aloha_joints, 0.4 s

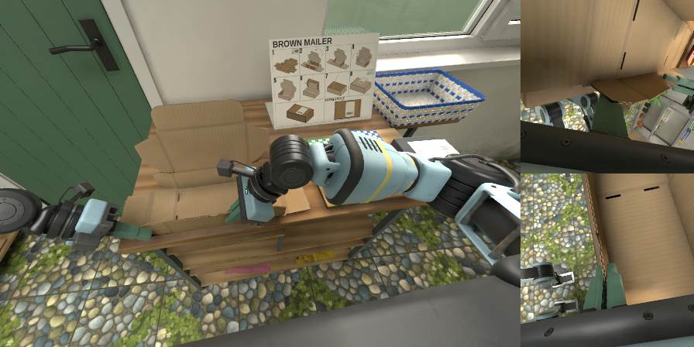R joints 95 31 -77 115 74 -64 -11, 437 13 48, 4 57 -82, 100 -1 4, 3. L joints 73 65 -55 114 107 -61 31, 432 206 38, -3 -71 -70, -1 -70 71, 0. Torso joints 358. Base. Head -10 50. Camera 206 -13 473, 63 -11 -77, -18 -98 0
[1.271, 1.136, -0.952, 1.992, 1.871, -1.073, 0.550, 0.00, 1.659, 0.549, -1.343, 2.006, 1.289, -1.109, -0.196, 0.03, 0.358, 0.000, 0.000, 0.000, -0.178, 0.881]

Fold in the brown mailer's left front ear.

[1.347, 0.998, -0.961, 1.837, 1.853, -1.163, 0.560, 0.00, 1.656, 0.550, -1.342, 2.003, 1.295, -1.104, -0.199, 0.00, 0.358, 0.000, 0.000, 0.000, -0.177, 0.878]
